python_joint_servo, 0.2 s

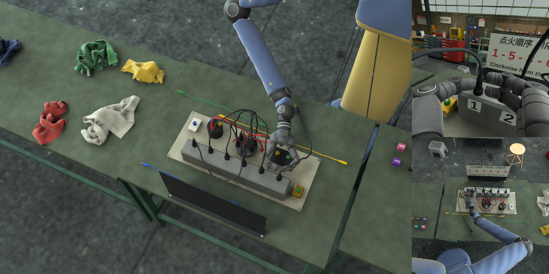R joints 42 53 -91 105 40 -21 140, 828 -200 1009, 93 35 -14, 36 -93 6, 17, tips 0 -21 159, 15 20 160, -15 19 160. Torso joints 931. Base. Camera 1499 11 2623, -36 -31 -88, -50 86 -9
arm.servo_j([0.732, 0.920, -1.581, 1.837, 0.705, -0.372, 2.452])
arm.gripper.move(0.017)
arm.move_thumb(0.000, -0.021, 0.159)
arm.move_index(0.015, 0.020, 0.160)
arm.move_middle(-0.015, 0.019, 0.160)
torso.move(0.931)
base.move(0.000, 0.000, 0.000)

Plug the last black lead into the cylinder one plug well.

arm.servo_j([0.729, 0.946, -1.586, 1.885, 0.706, -0.393, 2.388])
arm.move_thumb(0.000, -0.021, 0.158)
arm.move_middle(-0.015, 0.020, 0.160)
